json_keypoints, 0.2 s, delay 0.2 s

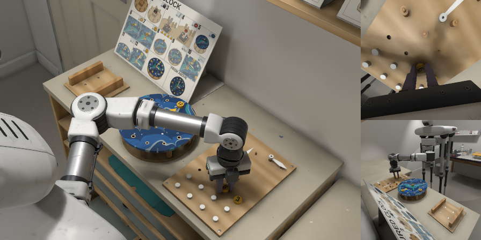R 694 -133 20, 0 0 -100, 73 -69 0, 22. Base. Camera 23 -420 1020, 58 39 -72, 57 -82 2
{"arm": {"points": [693.7, -132.5, 139.9, 678.5, -118.2, 19.8, 709.2, -147.1, 19.9]}, "base": [0.0, 0.0, 0.000]}

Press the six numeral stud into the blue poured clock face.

{"arm": {"points": [689.0, -66.4, 175.1, 676.8, -56.9, 55.1, 700.5, -77.3, 55.1]}, "base": [-0.1, 0.0, 0.000]}
